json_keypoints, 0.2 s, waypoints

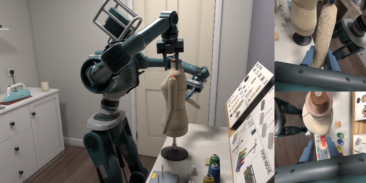R 379 -146 1276, 1 24 -97, 98 17 5, 36. L 386 169 1054, -43 -70 -57, -89 45 12, 33. Base. Camera 607 -1141 1437, -36 90 -26, 93 36 -2
{"right": {"points": [377.5, -174.2, 1392.4, 351.5, -150.5, 1274.3, 406.4, -140.9, 1277.3]}, "left": {"points": [437.5, 252.9, 1122.8, 362.8, 180.5, 1057.4, 409.6, 157.0, 1051.2]}, "base": [0.0, 0.0, 0.000]}

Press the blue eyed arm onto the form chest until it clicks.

{"right": {"points": [321.6, -122.7, 1438.0, 317.5, -110.7, 1315.4, 352.1, -69.8, 1330.9]}, "left": {"points": [441.7, 239.8, 1189.2, 354.3, 160.6, 1158.1, 389.2, 134.3, 1157.7]}, "base": [-0.3, 0.3, 0.000]}
